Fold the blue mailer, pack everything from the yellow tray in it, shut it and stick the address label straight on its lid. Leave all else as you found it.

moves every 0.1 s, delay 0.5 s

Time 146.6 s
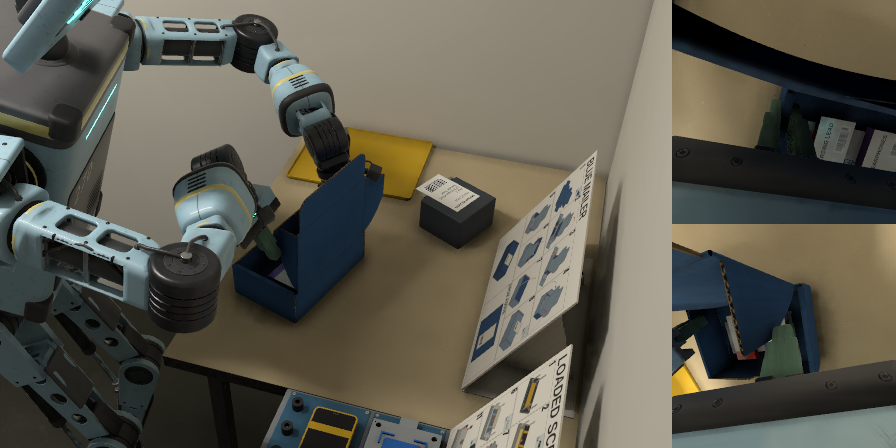C539 R474750527538592504447526419000e451693448 L510771566525595482442500419009e457700640

R496520511494501506500 L512469530496503516500
R500522510495501506500 L523477533496503516500
R501521507495501505500 L528483530497502514500
R501518504497501503500 L525491515498501511500
R501513501499501502500 L521495501498501508500
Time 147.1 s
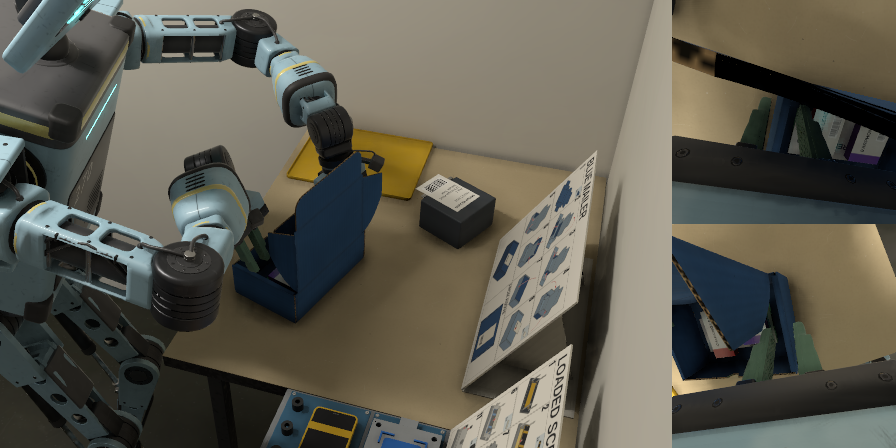C539 R466754525530595496444514418029e452694451 L508764569516597480442493419030e457697643

R500511500 L519497494499501506500
R499510500 L519497494499501506500
R500510500499500500500 L516497488499501505470
R501510500 L508498472
R500508500 L502499465
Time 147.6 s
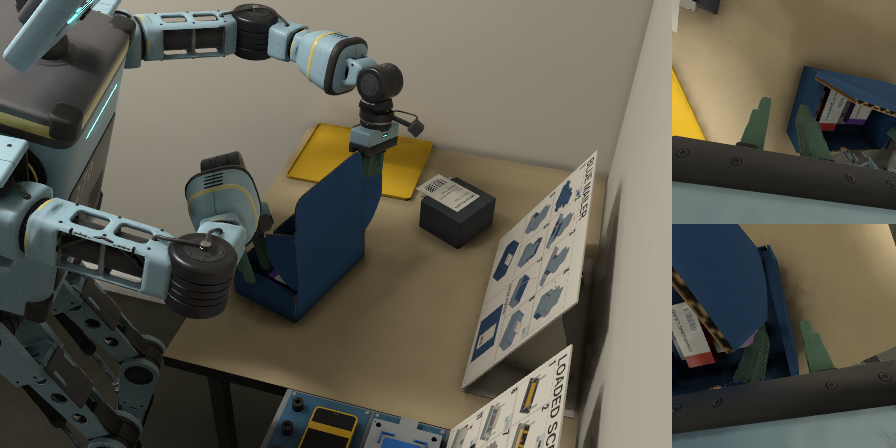C539 R465764530521597487442501418036e454699461 L519752583490596474443473422030e460693638

R499505500 L500500478501500500500
L500500493
hold
hold
hold
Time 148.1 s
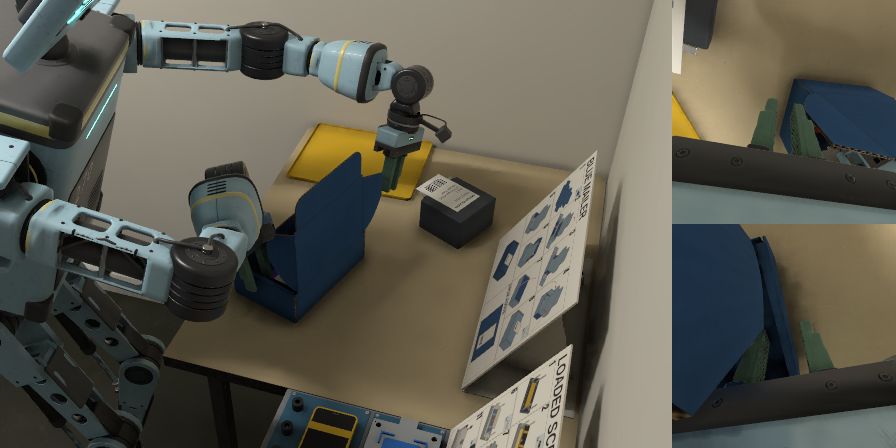C539 R465770530520597485442500419036e453702462 L528750576480594472445465424010e466692616

hold
hold
hold
R499500500
hold
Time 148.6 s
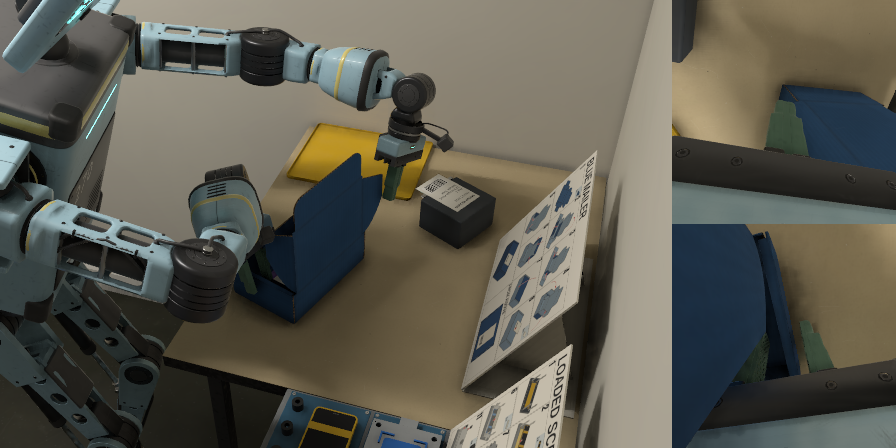C539 R465771530520597486442500419036e453703462 L528750570480594472445466424000e466692611

R499500500
hold
hold
R500500500500500500464
hold
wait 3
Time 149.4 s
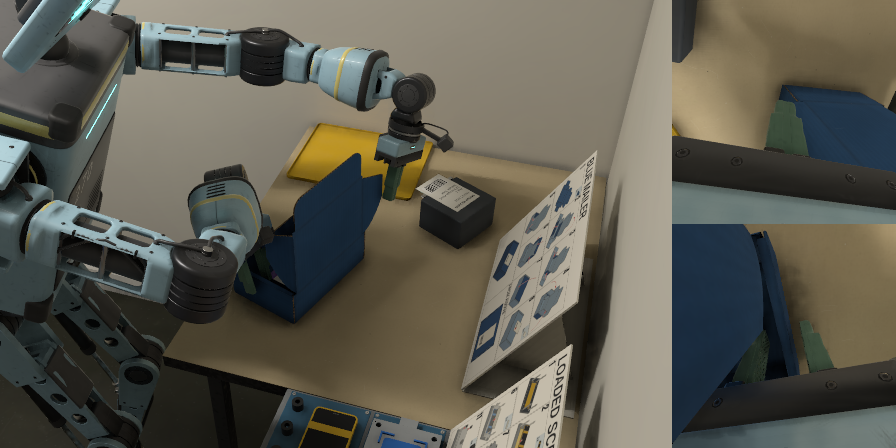C539 R465771530520597486442500419036e453703462 L528750570480594472445466424000e466692611

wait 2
R500502500 L493500499e498498515
R500505500500501500500 L484500498499501499500
R499507499 L479500504498500497500
R499510499 L478500510496499495500
R500511499 L475500511495498493500
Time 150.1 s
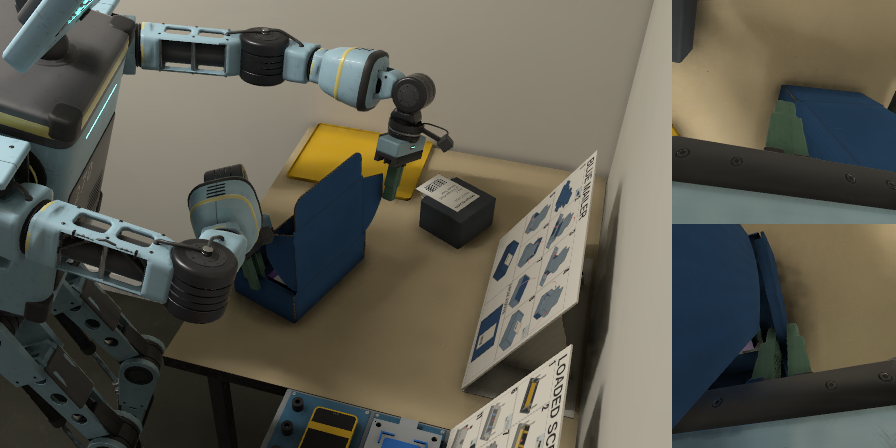C539 R465771530520597486442500419009e453703462 L528750570480594472445466424000e466692611

L470500506496498491500
L468500498497498490500e480500544
R499511498 L469500488497498488500e483498533
R499511498500502501500 L473500481497498487500
L479500475497498487500
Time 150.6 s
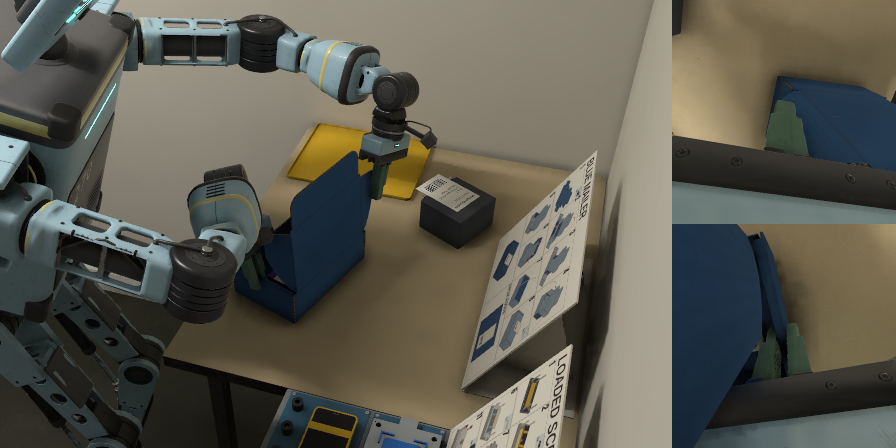C539 R465771530520597486441500419009e453703462 L520750572485594470443467425000e463693629

L486500472497499488500
L495499470499499490500
L502500471501499492500
L507500475502499493500
L509500481501499495500
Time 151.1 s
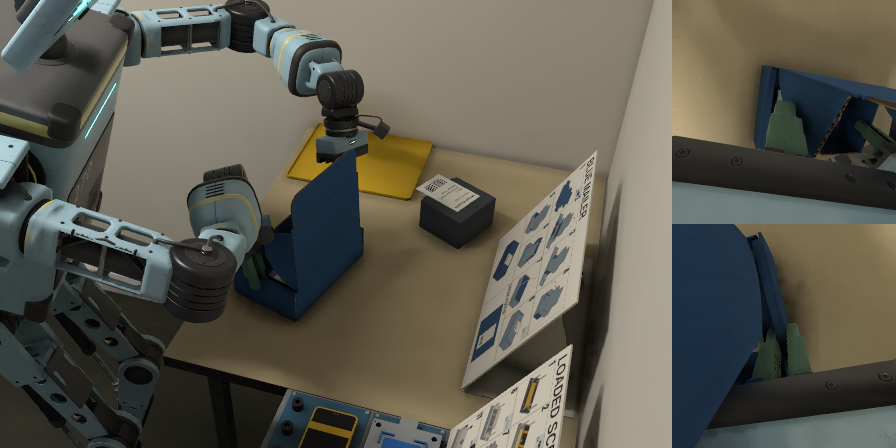C539 R465771530521597486442500418009e453703462 L504750569506593464440475424000e454693650

L509499488
L506500496
L498500507499500502500e498496507
L492500518499501504500
L493500527498502507500
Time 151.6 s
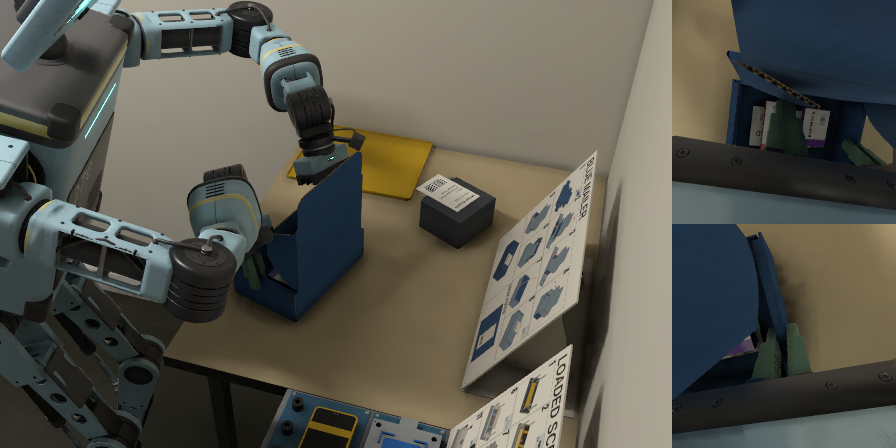C539 R465771530521597486442500419009e453703462 L501750555524590464438485423000e456695645

L498500530498502509500
L505501528500502510500
L512495525501501510500
L523482527501499507500
L530471526502494505500
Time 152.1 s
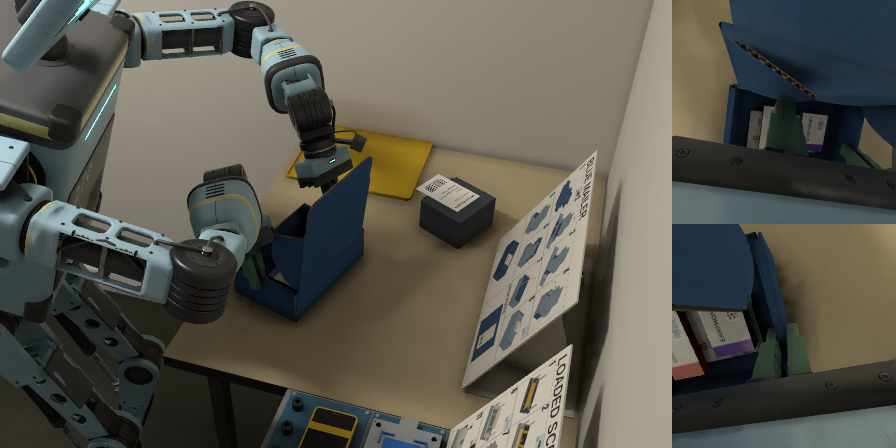C539 R465771530521597486442500419009e453703462 L501750555523590463439484423000e456694645

L528471517505486508500e510480487
L524474505507479511539e515478476
L523477496507476513500e518480468
L522478490507475513500
L520479485507475513500
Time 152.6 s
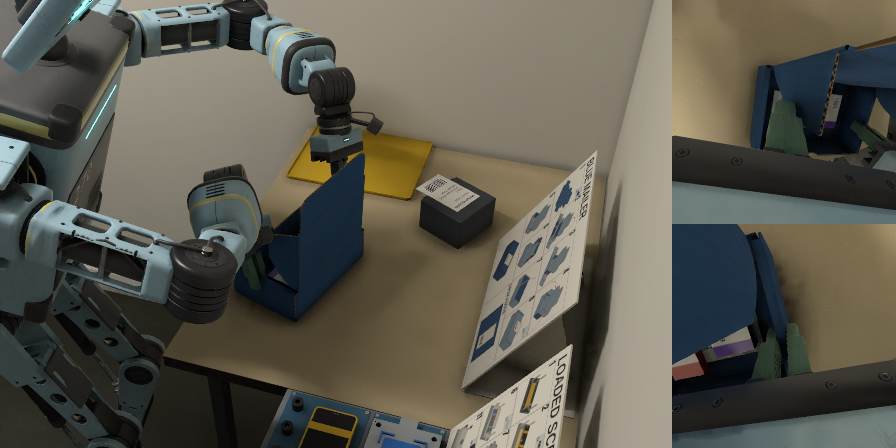C539 R465771530521597486442500419009e453703462 L506746570508592463441474424000e453692651

L518477481507476513500
L514480477508476513500
L508483474508476513500
L500486472507476513500
L492490471507476513500
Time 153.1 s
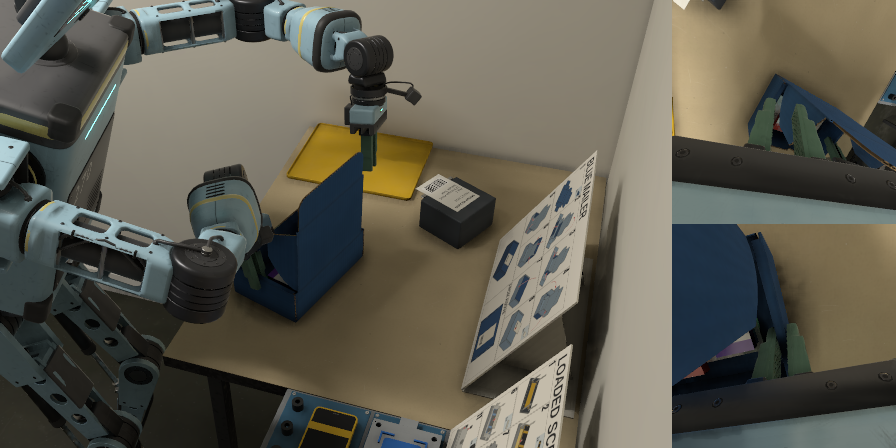C539 R465771530521597486442500419009e453703462 L519733573501597475477475406028e461682638

L485495472508476513500
L480498473508476513500
L479499474507476513500
L479499475507475513500
L478499475507475513500e497500484
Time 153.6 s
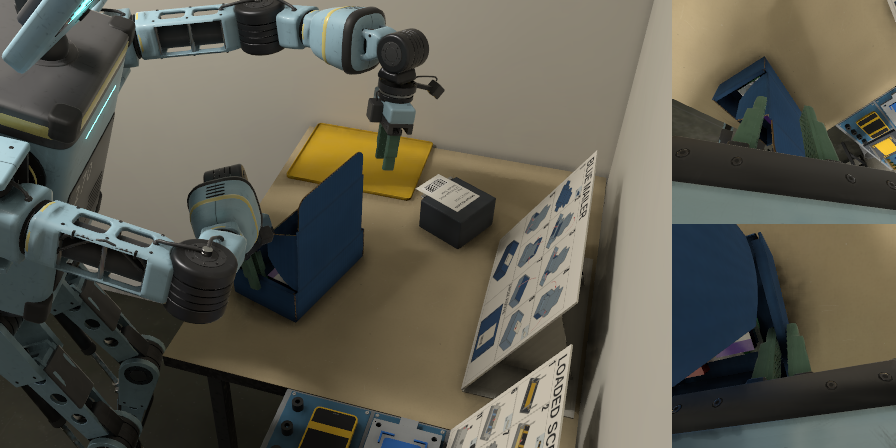C539 R465771530521597486442500419009e453703462 L524722561486598485526489404039e467675610

L479500477506479511500e499500490
L483499480504488507500
L488501486502495503500
L494500492
hold
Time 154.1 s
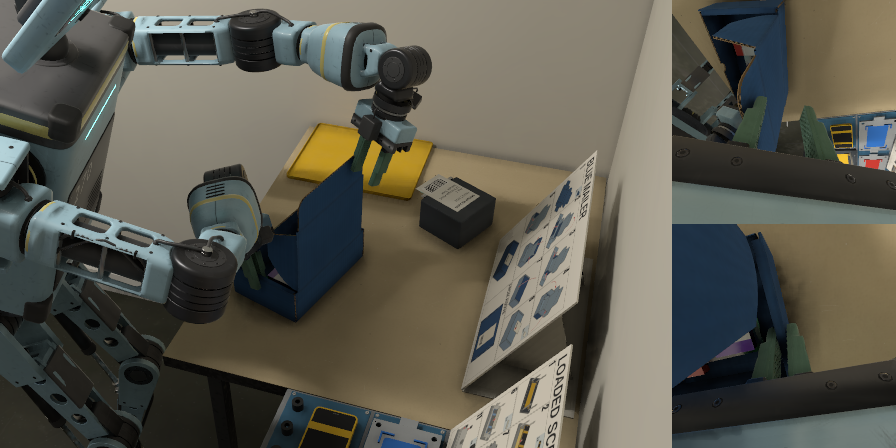C539 R465771530521597486442500419009e453703462 L514720546469594488566512426039e466675594

hold
hold
hold
hold
L503501500
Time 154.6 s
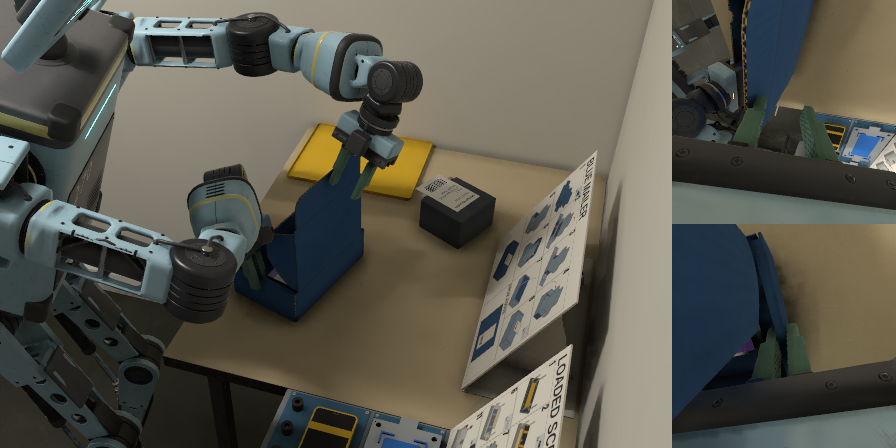C539 R465771530521597486442500419009e453703462 L505719537462591487578524442039e465675591

hold
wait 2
L493501509500498500500
L485501517500497500500
L483504520
L483508516500499501500
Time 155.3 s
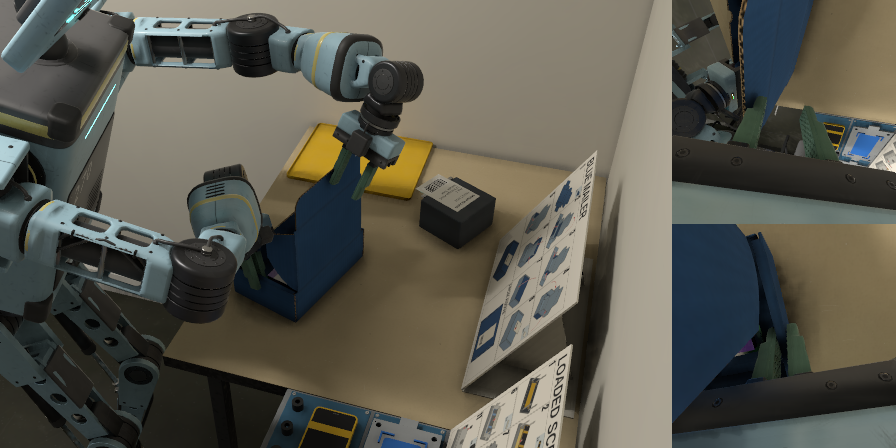C539 R465771530521597486442500419009e453703462 L506719537462591486578524442039e465675590

L484515514
L485522513e499509525
L489527510
L494529507
L499526503
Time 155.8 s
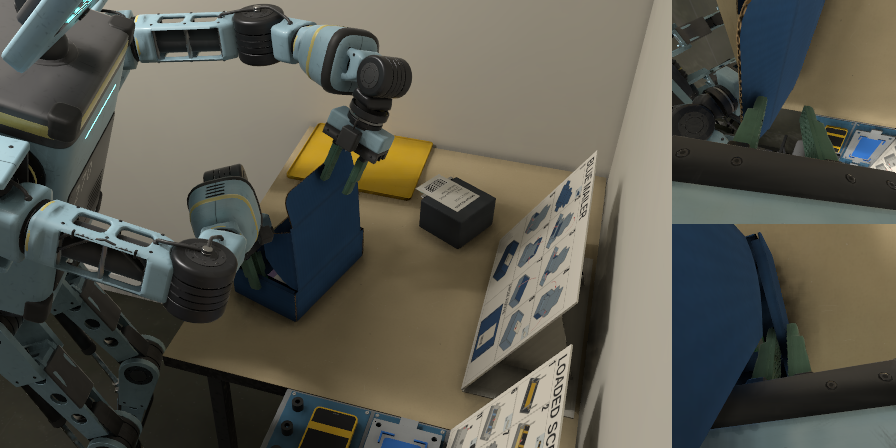C539 R465771530521597486442500418009e453703462 L501720542463592485580523444038e467676604

L503521500
L504515499
hold
L502504500
hold
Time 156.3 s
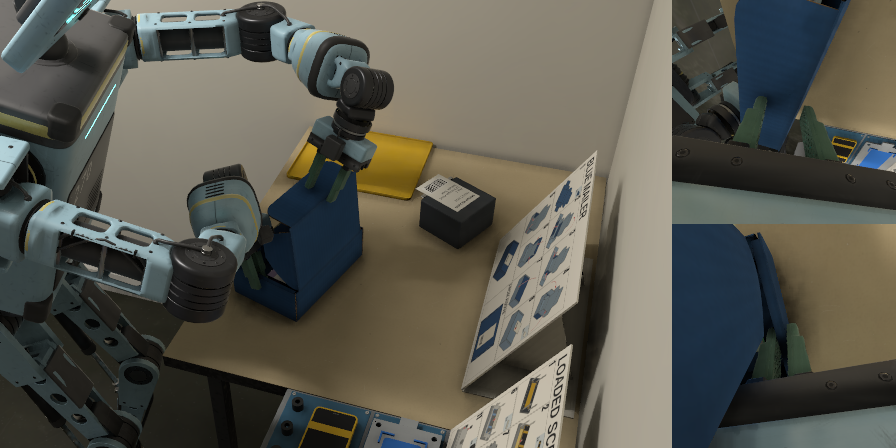C539 R465771530521597486442501418009e453703462 L494730547462591484580524445039e466681615

R501500500500500500500
hold
hold
hold
hold
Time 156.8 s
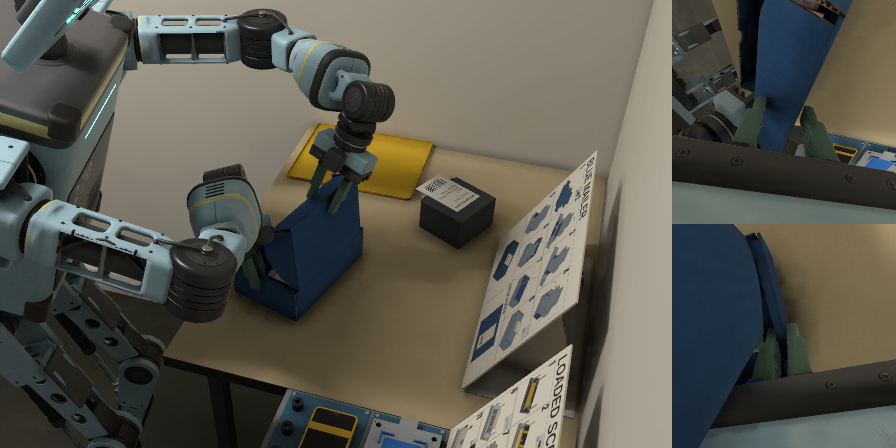C539 R465771530521597486442501418009e453703462 L495735547461591485580525445039e466684614

R500501500500501500521
hold
hold
hold
R495491501501501501500
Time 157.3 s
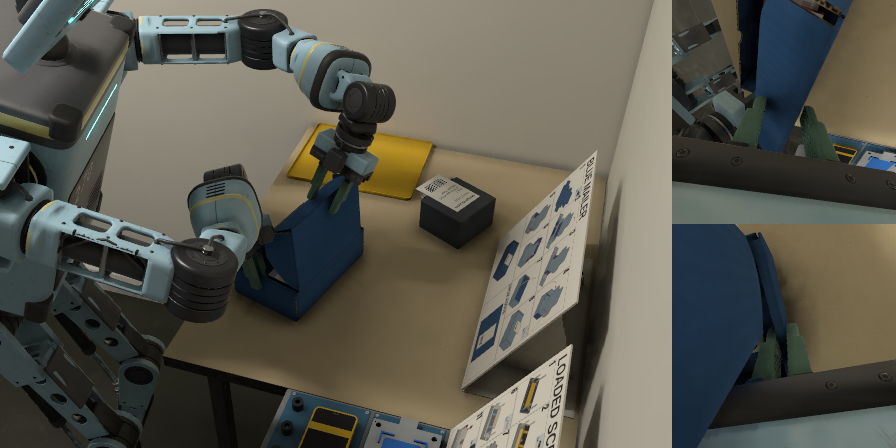C539 R465771530521597486443500418009e453703462 L495735547461591485580525445039e467684614

R486473504
R478463496503500502500
R472465482508499502500
R472473465513498502500 L496504503498500496500
R476481455516497502500 L488507509494500491500
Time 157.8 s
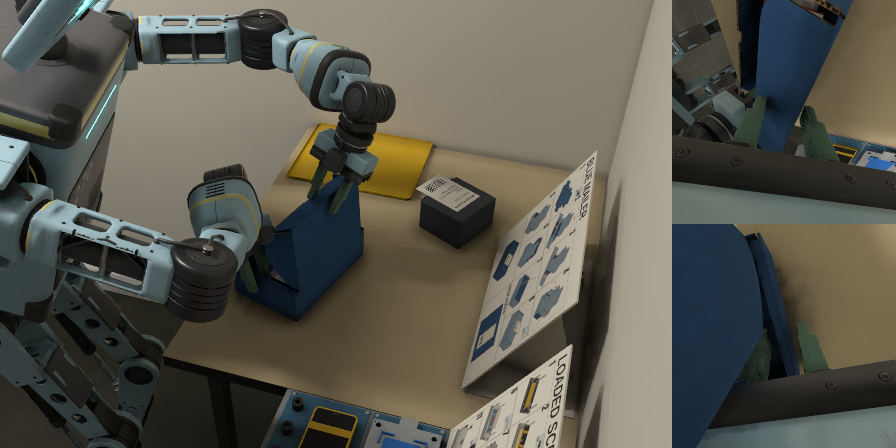C539 R465771530521597486442500419030e453703463 L495735547462591485580525445039e467684614

R487488451516497503500 L481511514491500488500
R499493450515497503500 L479514516491500486500
R506497458513498502500 L480518515491500486500
R505499476 L482521514490500485500
R503500493 L484524513489500485500
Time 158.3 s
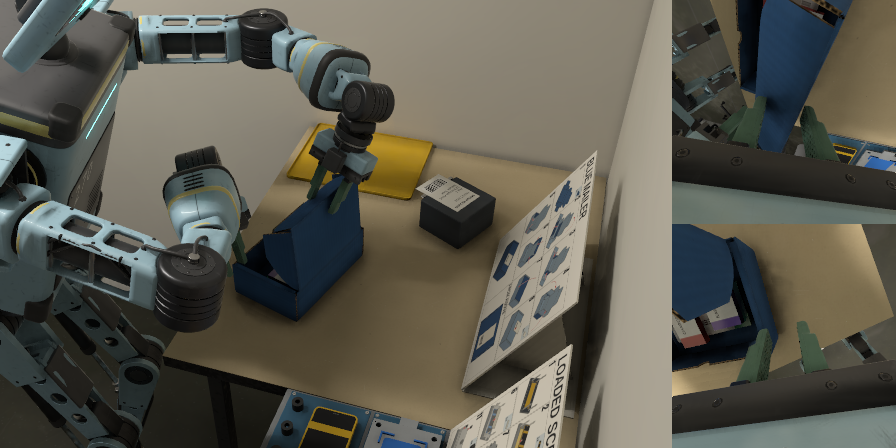C539 R454755523519598497443509419030e450697448 L494735547463592484580522444039e466684616

L485527513490500486500
L487527511490499486500
L490527509491499486500e477515528
L492526507492500488500e480513522
L494523505494500491500
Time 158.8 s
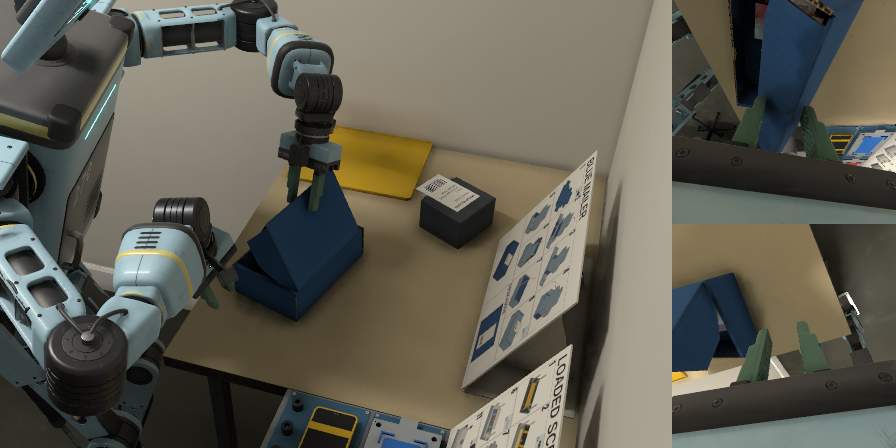C539 R452751501515596522445527421030e425694415 L484742554488594468582491443040e459689642

L495519504497500496500
L497512503501500502500
L498506502505500507507
L497504503509500512500
L495503503511500515509
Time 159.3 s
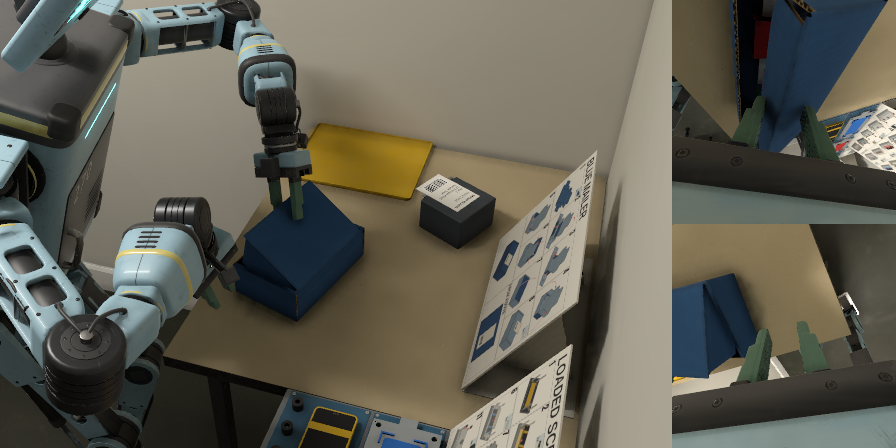C539 R452751502515597521445526420030e425694415 L477754558511586451575460447040e447697658

L494504504511500516500
L493504504511500516509
L493505504511500515500
L495506503508500512500
L497508502504500507500
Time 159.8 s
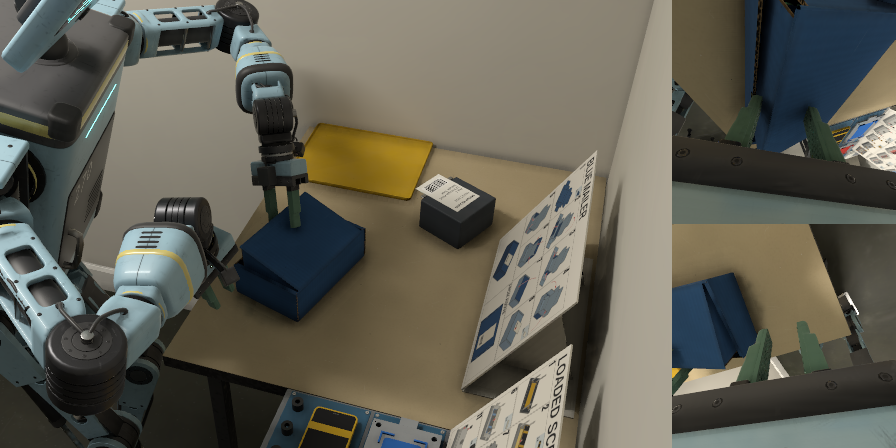C539 R452751502515597521445526420030e425694415 L475759560507588454577466446048e447698658

L498511501
L499512501e502502497
L499511500
hold
hold
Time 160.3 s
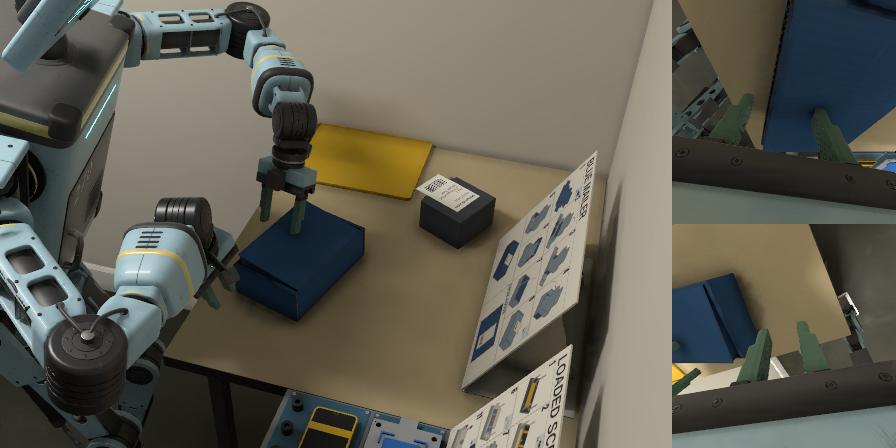C539 R452751502515597521445526420030e425694415 L473761562482594471582498443066e453697649

hold
hold
L500497500
L501487501501500500500
L512472509499500496500
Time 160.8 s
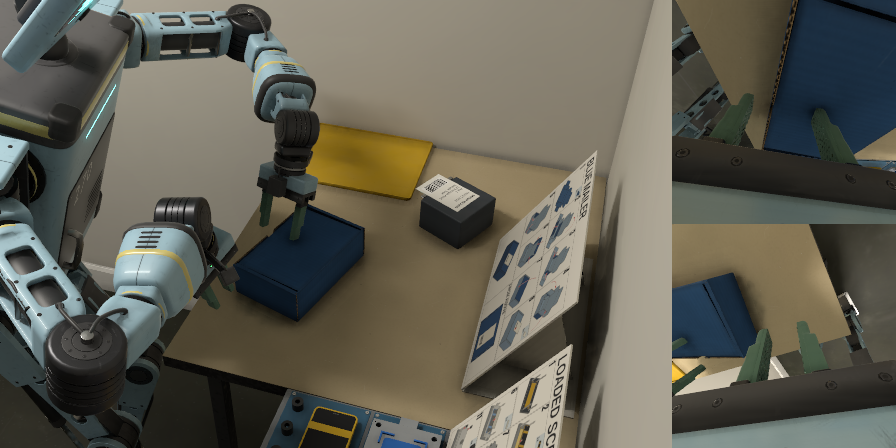C539 R452751502515597521445526420030e426694415 L472765562481594471582499443066e454698648

L524464520496500491500
L536477531492499484500
L545494538488499477464
L550503543487499474500e464502539
L551503543487498473500
L551503542487498473500
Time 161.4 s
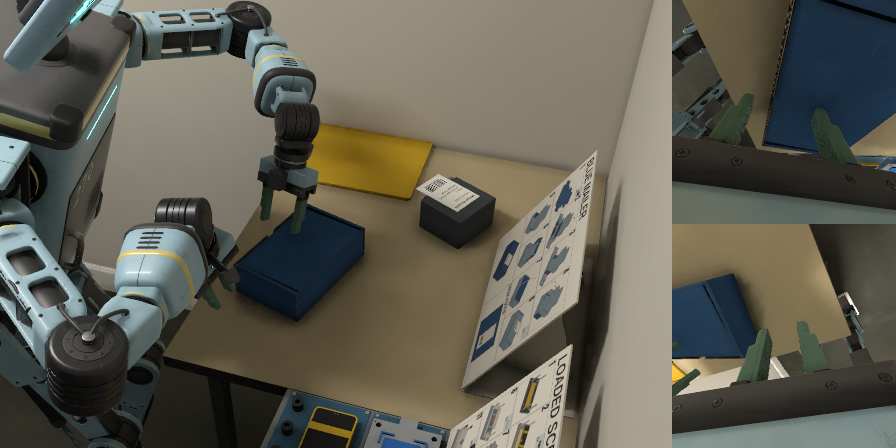C539 R452751501515597521445526421030e426694415 L474759564483594471582497443066e453695650

L549503541487499474500
L545502538489499475500
L540502534490498478500
L537503530490498480500e488525501
L535503528491499481500e489536495
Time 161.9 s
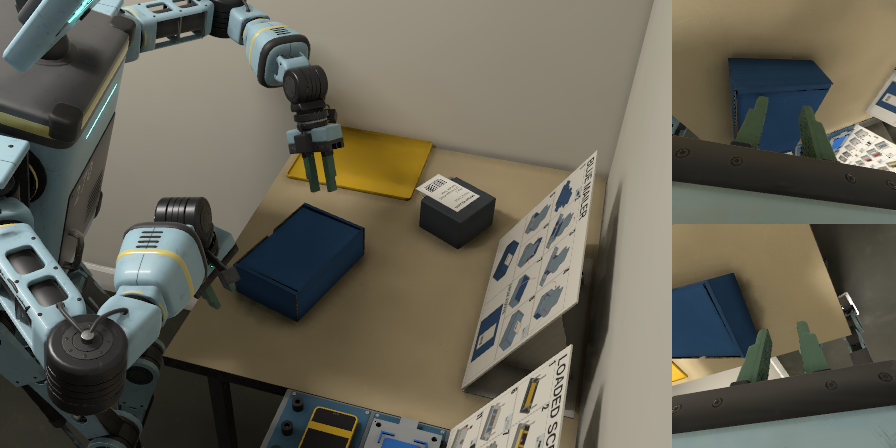C539 R452751502515597521445526420030e425694415 L498754583521585452573454450030e438694668

L533504525492499483500e492541490
L534506522493498484500e498542482
L539514512494499488500e512540470
L544519502496499491500
L535522491
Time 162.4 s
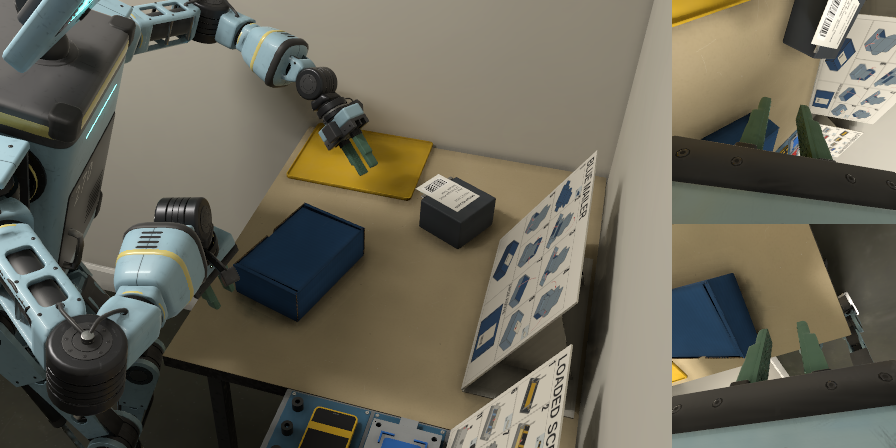C539 R452751502515597521445526420030e425694415 L521755602553558438547419464030e427702674

L523516486
L512508489500500499500
hold
L501501499
hold
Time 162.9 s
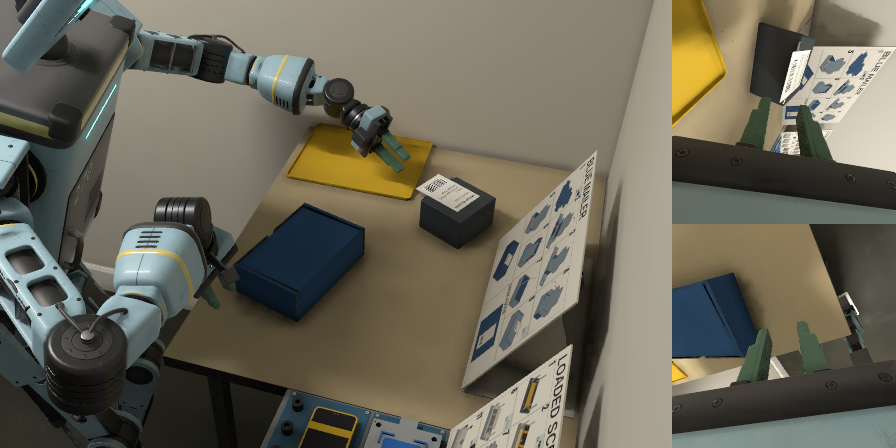C539 R452751502515597521445526420030e425694415 L541760611565536433526407475030e431723661

hold
L506499493
L513498486
L514499484
L510500489
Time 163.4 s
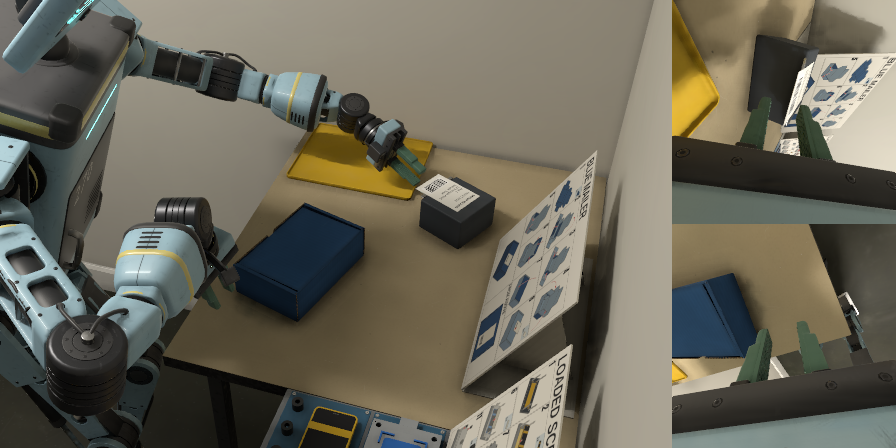C539 R452751502515597521445526420030e426694415 L547765607566534433524406476030e436727652

L505500494
hold
hold
hold
hold
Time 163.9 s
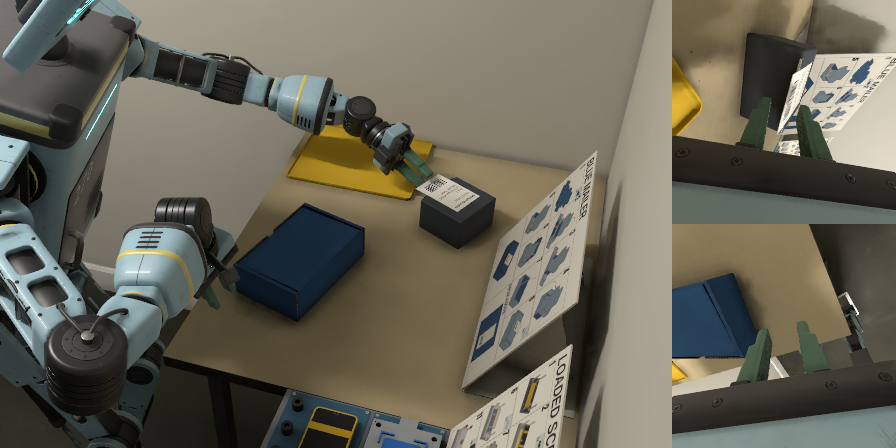C539 R452751502515597521445526420030e425694415 L551764603566534433524406476030e441727647

hold
L499500501
hold
L499500500
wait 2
L500500500500500500470
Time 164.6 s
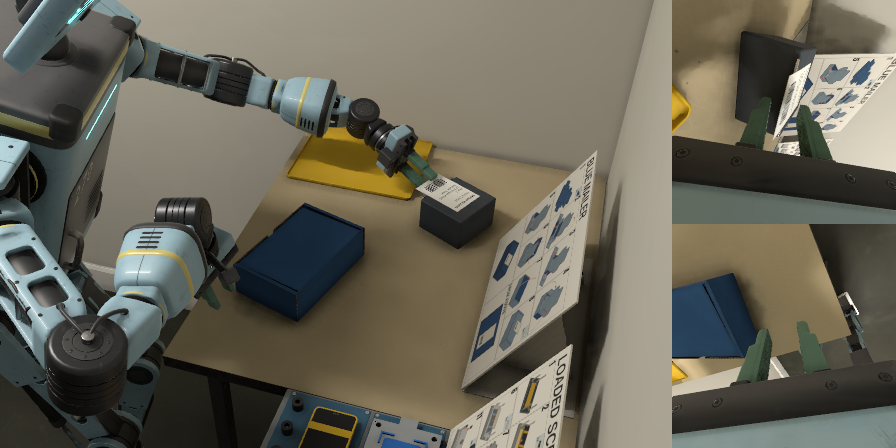C539 R452751502515597521445526420030e426694415 L553764601566534433524406476030e442726646

hold
hold
hold
L500499500
L498491503
L495470503
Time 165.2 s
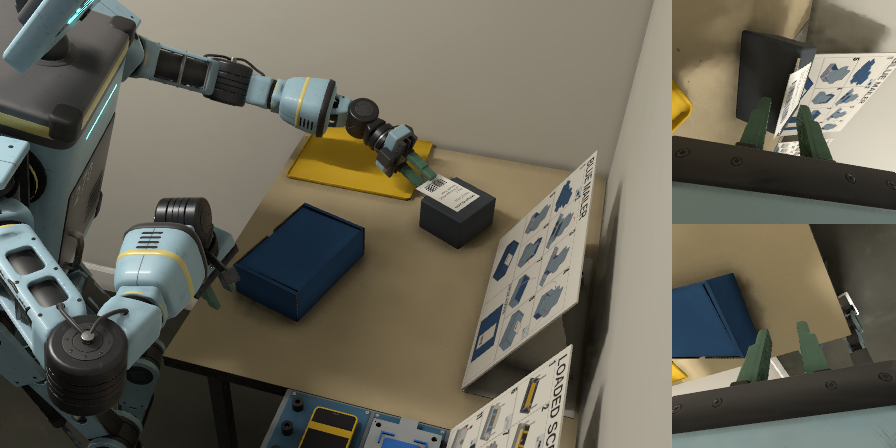C539 R452751502515597521445526420030e426694415 L552764601566534433524406476029e441726646

L485456499e489473536
L473461492
L468476484500499501500
L468490479500497501500
L471497480500497500500
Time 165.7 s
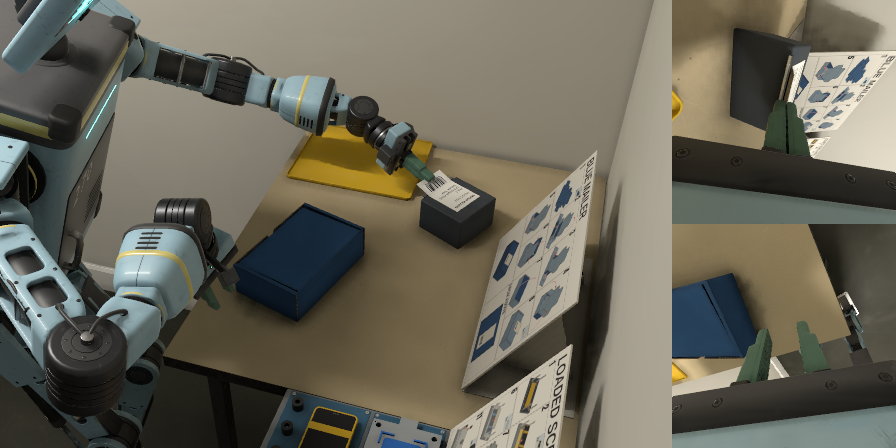C539 R452751501515597521445526421030e425695415 L552762601566533433523406476000e441726648

R500500500 L480499487500498500500e496482512
L487500492e499489506
L491500494500499500500e499492504
L492499495500499500500e499493503
L490500492e497501502
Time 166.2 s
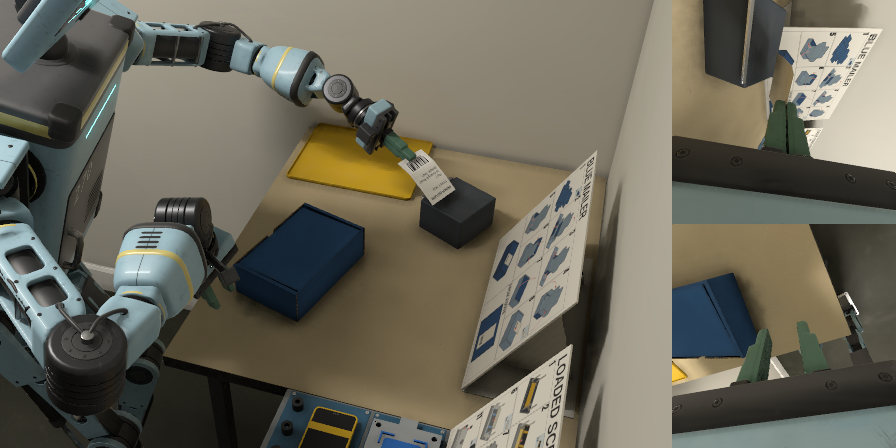C539 R452751502515597521445526420030e425694415 L539746596568535435525406476000e434712665

L490500492
L491501494500499500500
L492499495
L491500495499499500500
L483500489499498500500
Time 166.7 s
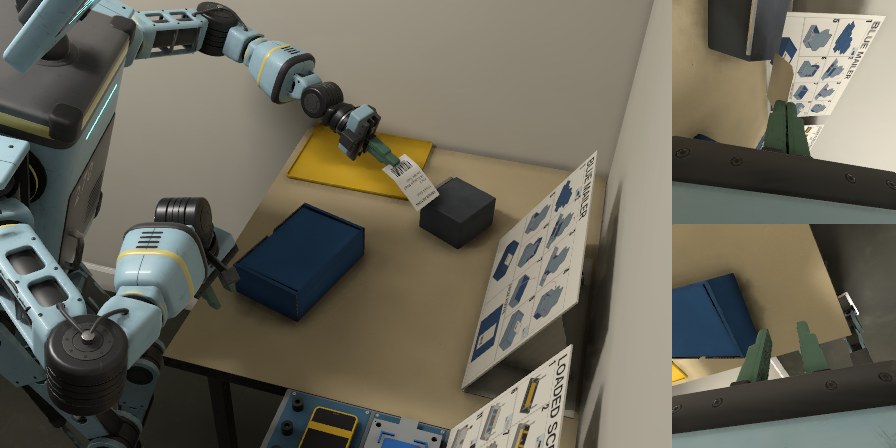C539 R452751502515597521445526420030e425694415 L532745591570534437525406476000e433705669

L472501482500497501500
L465500479501495500500
L462499477500495499500
L459501474500495500500
L458500473500495500500
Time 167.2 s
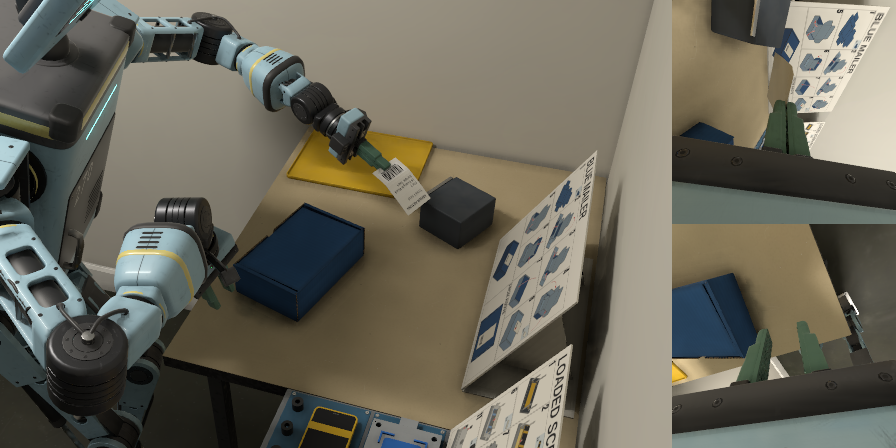C539 R452751502515597521445526420030e426694415 L527745588571534438525406477000e428712670

L458501473500495500500e478530483
L458503474
L457505473
L457508473
L461507475e478522481
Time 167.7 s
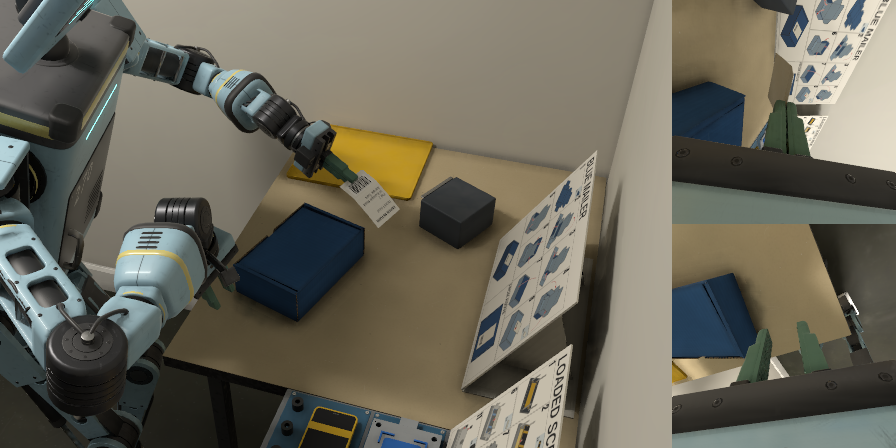C539 R452751502515597521445526420030e426694415 L508745576575534443527406479000e416731665

L471506481e484515485
L483504488e490509490
L492502495e495504495
Le499501499
L500500500
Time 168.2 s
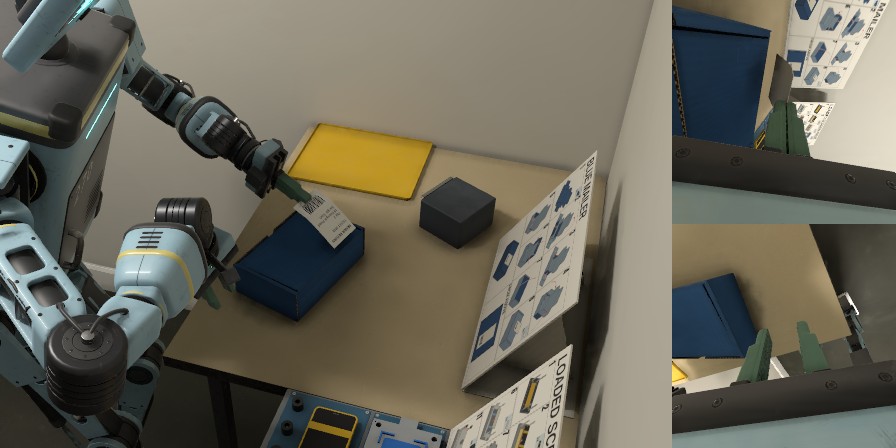C539 R452751502515597521445526420030e425694415 L485747562577534447528406481000e403746656

hold
hold
R513502514499500501470 L502502497
R527503529498500502500 L503503494500499500500
R533503536497499503500e539500540 L503505495
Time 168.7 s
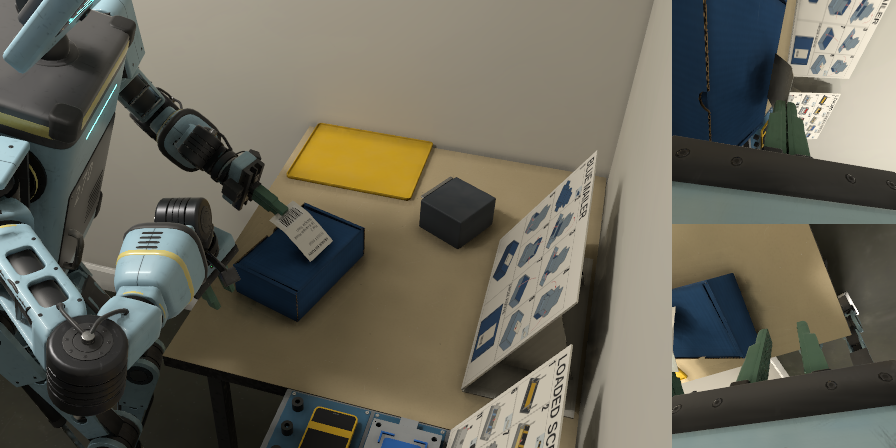C539 R452751502515597521445526420030e426694415 L476748557577534447528406481000e398751651

R533503535497500502500 L501507498
R532503534497500502500 L498510500
R531504534497500502500 L497514501
R532503534497500502500 L497515502
R532504535497500502500 L497515503e492500504
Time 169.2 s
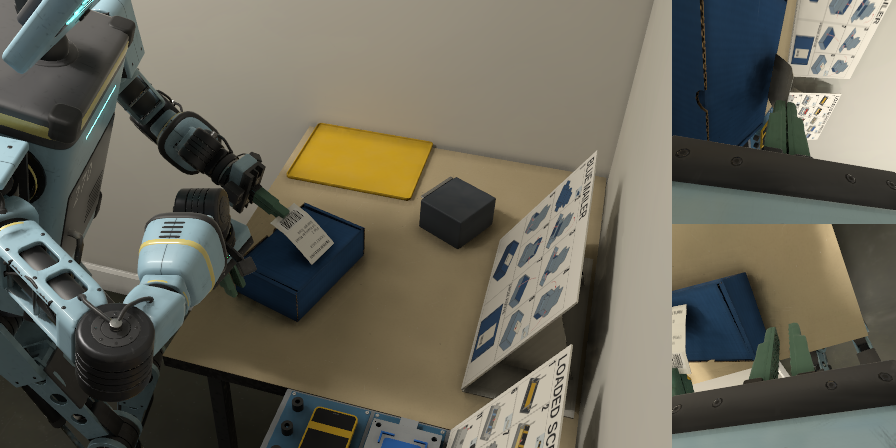C539 R460752509513597519445523420005e433696422 L477749555578534447528406481000e398752649

R532503535497500501500 L496515503e492499504
R532504534497500501500 L496514503
R531507533498500501500 L497509502
R528513530498500501500
R520519521
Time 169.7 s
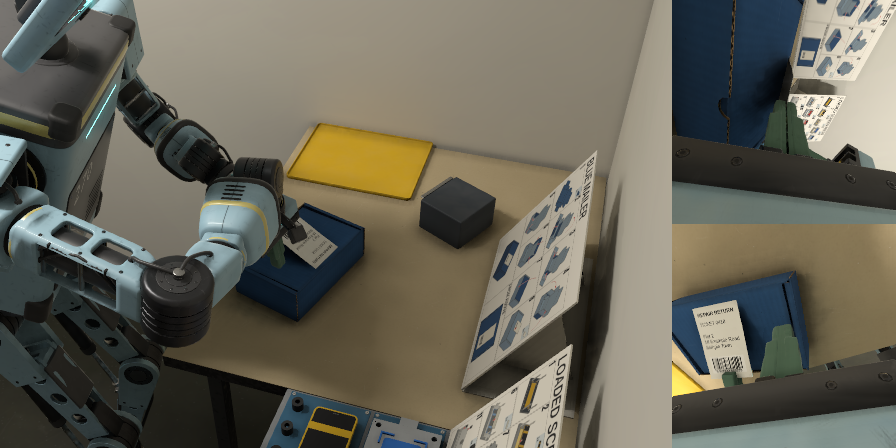C539 R477754528508599513444515419000e449696445 L476755555578534447528406481000e394753649

R512523512
R505520504
R502514501
hold
R500504499
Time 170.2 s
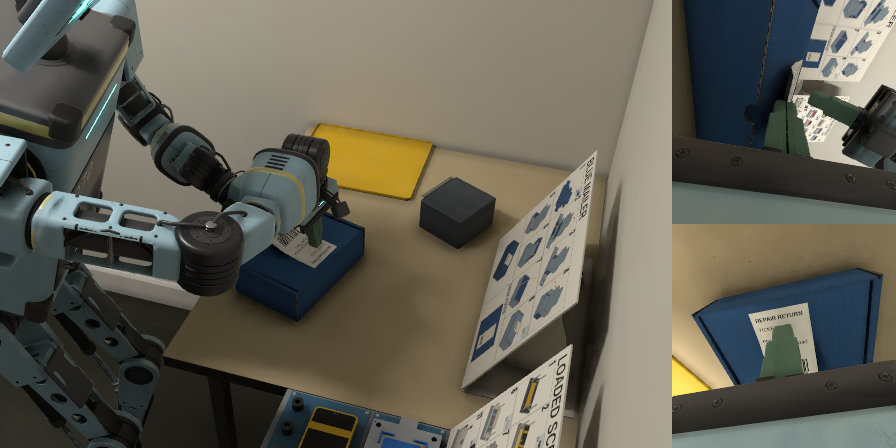C539 R493758545505600508444510418000e456696470 L475760556578534447528406481000e391753650

hold
hold
L500500500500500500514
hold
hold
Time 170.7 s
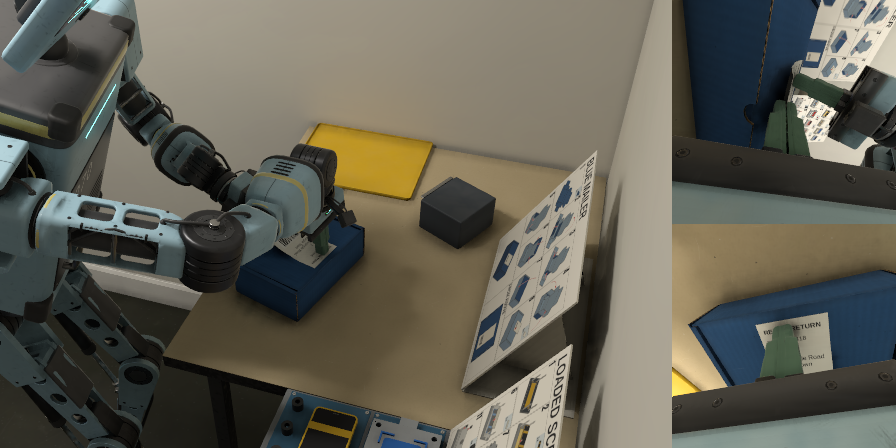C539 R495765547506599508444510418000e456700475 L475760556578534447528406481000e391753650

hold
L495499504
L484498512
L476500517501500501500
L476506517502500502500
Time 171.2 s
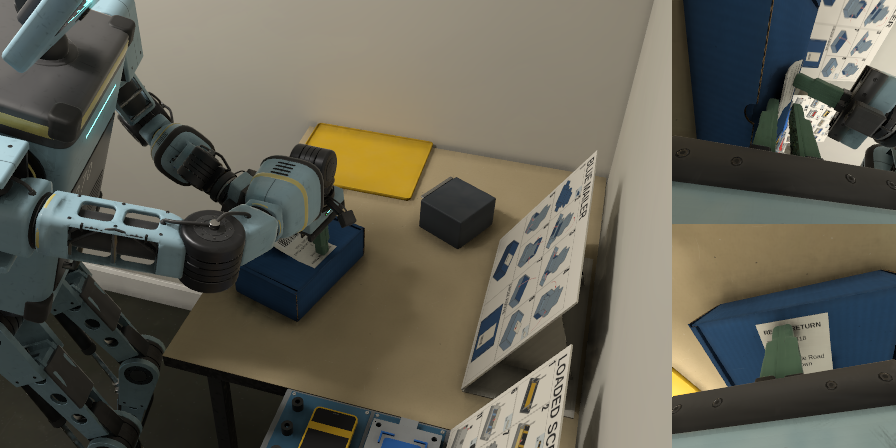C539 R495765547506599508444510418000e456700475 L475760556578534447528406481014e391753650

L483515512503500503500e486491512
L494526505503500504500e495498503
R500501499 L503527499502500504500e502503496
R500497499 L508517495501500503500
R495495503 L507506494
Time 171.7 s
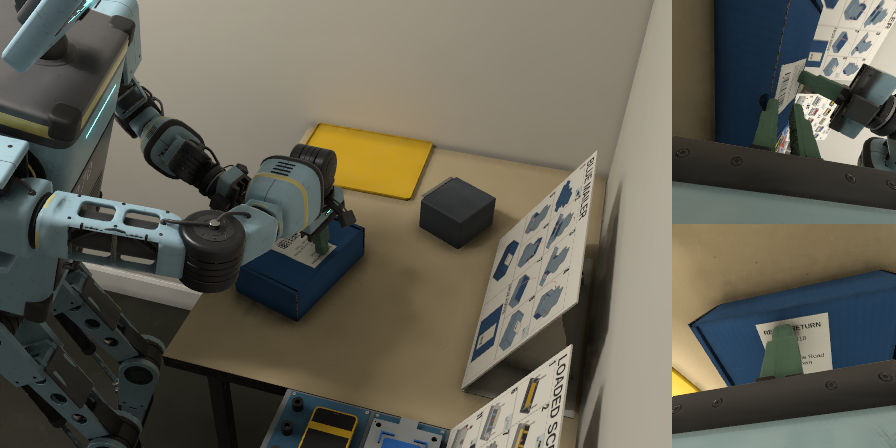C539 R495765547506599508444510418000e456700475 L467760561577536448529407480014e385750654

R485496510 L503502497
R482501512
R488505508
R495506503
R499506501
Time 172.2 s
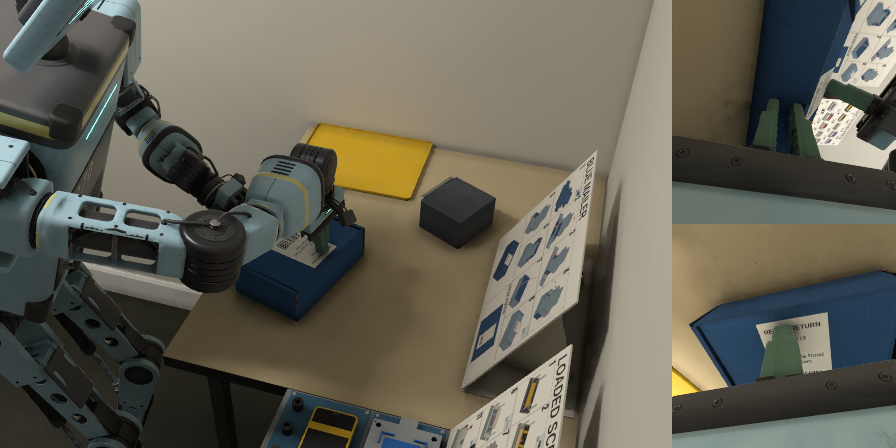C539 R495764547506599508444510418000e456700475 L466770562575542449535409477014e383749656

R500505500
hold
hold
hold
R499504501500499500500 L502500499
